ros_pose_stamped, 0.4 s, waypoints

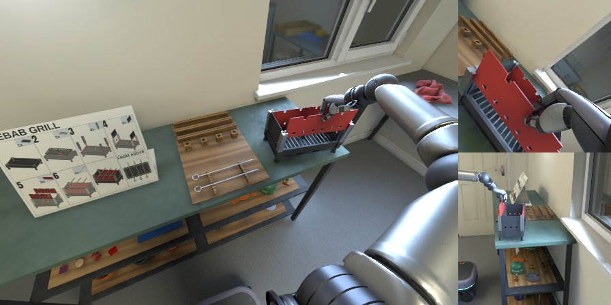R 530 -522 213, 6 5 -100, 100 0 6, 0, tips 13 34 105, 20 44 106, 5 43 105, -9 36 47. Base. Head -18 48. Camera 126 -28 622, 64 -21 -74, -31 -95 0
pose: {position: {x: 0.5297, y: -0.5224, z: 0.2133}, orientation: {x: 0.705, y: 0.708, z: 0.039, w: 0.003}}
gripper: {position: 0.0000}
thumb: {thumb_x: 0.0129, thumb_y: 0.0337, thumb_z: 0.1046}
index: {index_x: 0.0200, index_y: 0.0444, index_z: 0.1060}
middle: {middle_x: 0.0051, middle_y: 0.0430, middle_z: 0.1051}
ring: {ring_x: -0.0091, ring_y: 0.0365, ring_z: 0.0470}
base: {forward: 0.0000, left: 0.0000, turn_left: 0.000}
head: {pan: -0.315, tilt: 0.838}

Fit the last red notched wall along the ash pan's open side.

pose: {position: {x: 0.5292, y: -0.5229, z: 0.1533}, orientation: {x: 0.705, y: 0.708, z: 0.038, w: 0.009}}
thumb: {thumb_x: 0.0137, thumb_y: 0.0483, thumb_z: 0.0988}
index: {index_x: 0.0185, index_y: 0.0382, index_z: 0.1037}
middle: {middle_x: 0.0046, middle_y: 0.0367, middle_z: 0.1018}
ring: {ring_x: -0.0086, ring_y: 0.0360, ring_z: 0.0470}
